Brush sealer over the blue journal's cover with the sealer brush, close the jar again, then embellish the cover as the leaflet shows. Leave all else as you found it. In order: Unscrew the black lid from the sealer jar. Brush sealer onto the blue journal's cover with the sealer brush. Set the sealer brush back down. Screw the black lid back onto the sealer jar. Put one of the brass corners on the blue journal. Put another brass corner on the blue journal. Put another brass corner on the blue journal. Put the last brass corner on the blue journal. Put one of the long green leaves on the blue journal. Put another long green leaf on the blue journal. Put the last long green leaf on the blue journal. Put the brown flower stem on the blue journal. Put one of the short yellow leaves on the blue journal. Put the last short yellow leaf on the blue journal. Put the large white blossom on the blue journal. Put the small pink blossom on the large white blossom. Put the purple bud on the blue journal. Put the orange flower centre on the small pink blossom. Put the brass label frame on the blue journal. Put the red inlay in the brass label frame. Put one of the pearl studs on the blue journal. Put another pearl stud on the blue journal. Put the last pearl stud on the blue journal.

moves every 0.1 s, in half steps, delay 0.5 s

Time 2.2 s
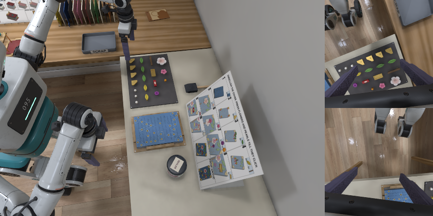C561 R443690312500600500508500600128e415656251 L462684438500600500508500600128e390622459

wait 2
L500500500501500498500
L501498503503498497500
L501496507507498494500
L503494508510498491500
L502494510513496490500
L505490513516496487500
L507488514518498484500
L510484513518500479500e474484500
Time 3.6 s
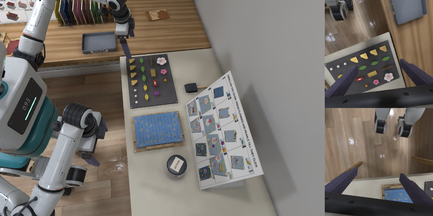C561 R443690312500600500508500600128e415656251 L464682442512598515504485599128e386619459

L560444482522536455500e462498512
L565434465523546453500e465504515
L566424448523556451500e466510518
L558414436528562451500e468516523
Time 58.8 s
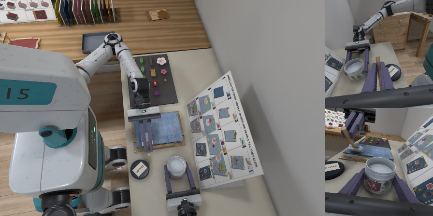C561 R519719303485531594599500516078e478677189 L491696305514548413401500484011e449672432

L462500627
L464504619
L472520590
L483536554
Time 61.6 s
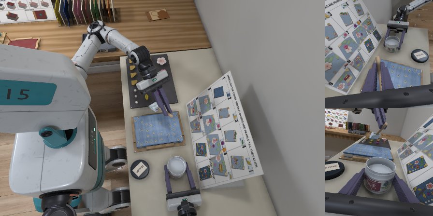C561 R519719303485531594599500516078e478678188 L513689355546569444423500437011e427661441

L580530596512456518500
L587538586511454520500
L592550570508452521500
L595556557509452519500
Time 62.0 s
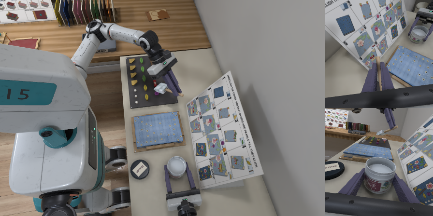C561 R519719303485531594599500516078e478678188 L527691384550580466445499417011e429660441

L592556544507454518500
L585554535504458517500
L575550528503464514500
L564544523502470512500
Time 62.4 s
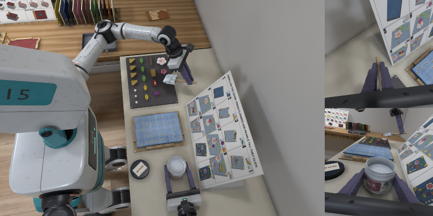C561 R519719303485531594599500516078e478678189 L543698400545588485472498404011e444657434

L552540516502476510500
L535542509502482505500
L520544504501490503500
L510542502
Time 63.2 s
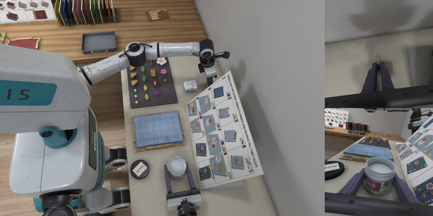C561 R519719303485531594599500516078e478678189 L569718412529596505517500402011e475660403

hold
L500504500501500498519
hold
L502504501
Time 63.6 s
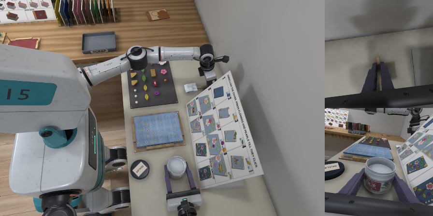C561 R519719303485531594599500516078e478678189 L570723412528596505517500402011e476662403

L503502499500500500500
L498494499
L490474498
L477456499500498500500
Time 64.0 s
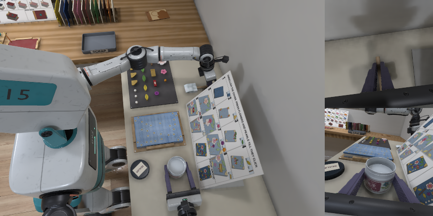C561 R519719303485531594599500516078e478678189 L569723412529596505517500402019e475662404

L450448500499496502500
L422450503500494504500
L399456502499490506500
L389462495496488509500
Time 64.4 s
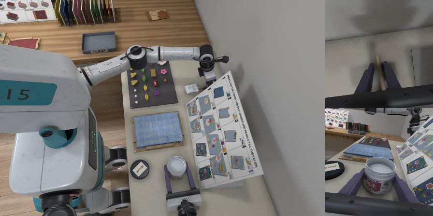C561 R519719303485531594599500516078e478678188 L568720412529596505517500402030e474661405

L385466489496486509500e427478558
L384468480496486509500e428482550
L385470470495484511500e438486538
L387474460495484511500
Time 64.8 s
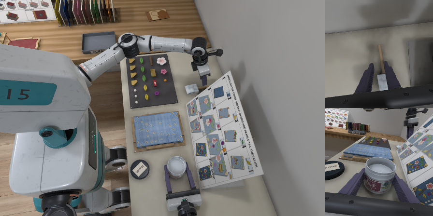C561 R519719303485531594599500516078e478678188 L550709412526596507524501403030e462656421

L392480447495484511500
L400486435495484511540
L409492423495482511540
L418496412496482509540
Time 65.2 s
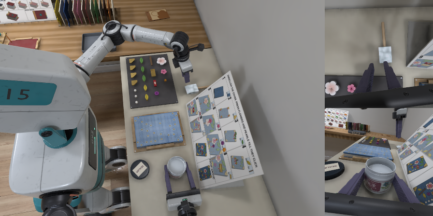C561 R519719303485531594599500516078e478678189 L528703408521597507533500406030e446652432

L429502402496484509540e516478487
L439506395494484508540
L450512389494484508537
L458516386494486508500
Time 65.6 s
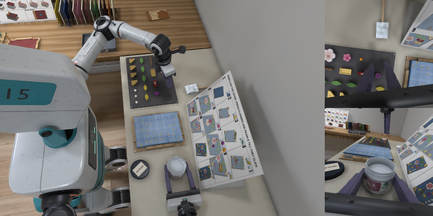C561 R519719303485531594599500516078e478678189 L504700392514599507546500411032e439651435

L468520384495488507500
L475522382495488507500
L482524381496488505500e573478423
L486524381496488505500e568478414
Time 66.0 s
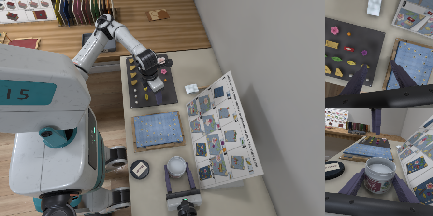C561 R519719303485531594599500516078e478678189 L493701373510599506556500417094e446646431

L488526382494488504500e563490410
L488526382494488504500
L488526382495488502500
L488526382495488502500
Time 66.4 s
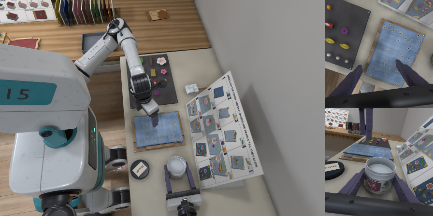C561 R519719303485531594599500516078e478678189 L487706348505600505563501423102e461641416

L489524389495490502500
L492522403495490502500
L495516426495492502500
L497510451
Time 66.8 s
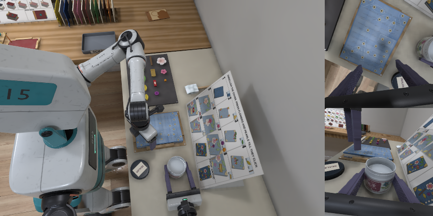C561 R519719303485531594599500516078e478678189 L483711322502600503570501429102e474640395

L498504475
hold
hold
L502504501500498500500
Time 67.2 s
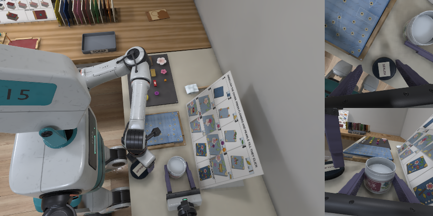C561 R519719303485531594599500516078e478678189 L481716302500600501575501434102e480641376

L499516497
L497530497
L497534497
L500530500500500500460
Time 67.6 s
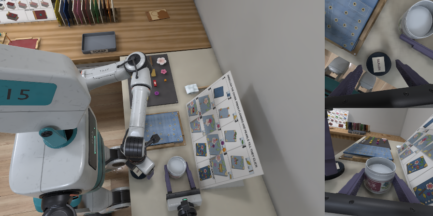C561 R519719303485531594599500516078e478678189 L481717299500600500575500434102e480641373

L500518500500500500460
L500506500500500500460
hold
L500500500500500500460
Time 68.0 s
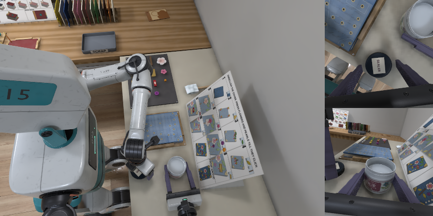C561 R519719303485531594599500516078e478678189 L481722298500600500576500435102e481644372

L500500500500500500490
L500496500500500500490
L500478500500500500490
L502456501
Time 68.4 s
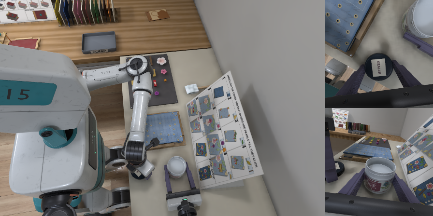C561 R519719303485531594599500516078e478678189 L481724298500600500576500435082e481645372

L508440501500496500500
L519434502500488500500
L542430503500472500500
L566430503500456500500
L581438505500446500500
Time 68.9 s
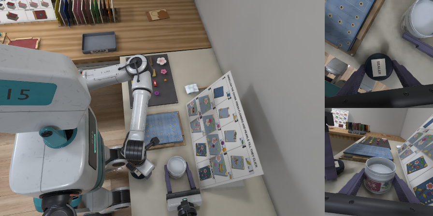C561 R519719303485531594599500516078e478678189 L481719298500600500576500435082e481642373

L590446504500440500500
L596464505500436500500
L596482505501436498500
L583502505501444498500
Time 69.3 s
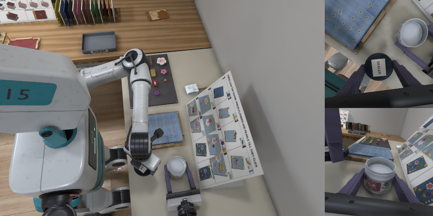C561 R519719303485531594599500516078e478678189 L490704299500600500588500452082e478636373

L566518504499456497500
L540530502499474497500
L517532501501490498500
L503520499
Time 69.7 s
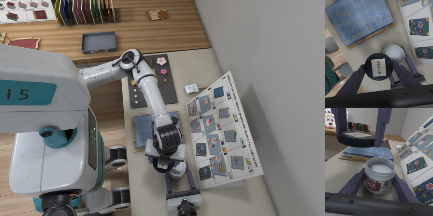C561 R519719303485531594599500516078e478678189 L510696300499600500600501498082e477634367

L500508500
hold
hold
L499516497500496500500
